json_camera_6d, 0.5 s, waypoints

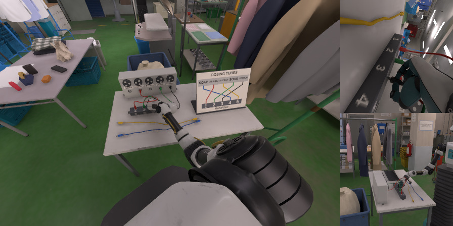R -135 -73 874, -17 -36 92, -98 11 -14, 2, tips 18 34 107, 18 57 109, 6 45 63, -10 43 56, -22 42 51. Base. Head -35 50. Camera 1506, 0 -64 -77
{"arm": {"position": [-0.135, -0.073, 0.874], "rotation": [0.048, 0.928, 0.369, -0.984, 0.108, -0.143], "gripper": 0.002, "thumb": [0.018, 0.034, 0.107], "index": [0.018, 0.057, 0.109], "middle": [0.006, 0.045, 0.063], "ring": [-0.010, 0.043, 0.056], "little": [-0.022, 0.042, 0.051]}, "base": [0.000, 0.000, 0.000], "head": [-0.618, 0.873]}

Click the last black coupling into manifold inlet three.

{"arm": {"position": [-0.130, -0.063, 0.882], "rotation": [0.033, 0.932, 0.361, -0.983, 0.095, -0.157], "gripper": 0.000, "thumb": [0.020, 0.058, 0.091], "index": [0.023, 0.035, 0.092], "middle": [0.006, 0.045, 0.063], "ring": [-0.011, 0.043, 0.056], "little": [-0.022, 0.042, 0.051]}, "base": [0.000, 0.000, 0.000], "head": [-0.619, 0.873]}
